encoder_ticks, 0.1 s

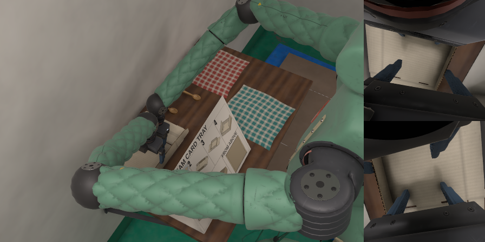R joints 71 30 -114 87 80 -43 -29, 734 -68 17, 0 26 -97, 100 0 0, 79. L joints 78 20 -121 91 73 -56 -11, 707 4 55, 2 0 -100, -100 1 -2, 110. Torso joints 934. Base. Camera 136 738 1534, 29 -51 -81, -87 -49 -1
2855,2386,747,3035,2961,1562,1714,79,2934,2276,674,3081,2883,1415,1926,110,934,0,0,2048

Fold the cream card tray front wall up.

2850,2385,744,3034,2956,1568,1718,80,2931,2273,677,3066,2880,1418,1920,110,934,0,0,2048
